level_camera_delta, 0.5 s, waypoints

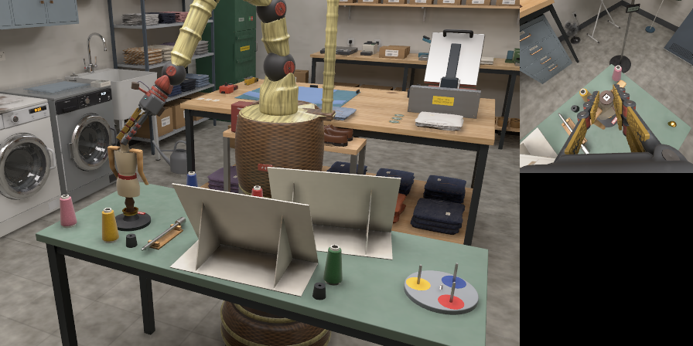R -458 481 1625, -60 76 -24, -39 -1 92, 28. Base. Camera 805, 0 35 94, 100 -1 0

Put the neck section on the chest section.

R500502498500500500522 B500501500
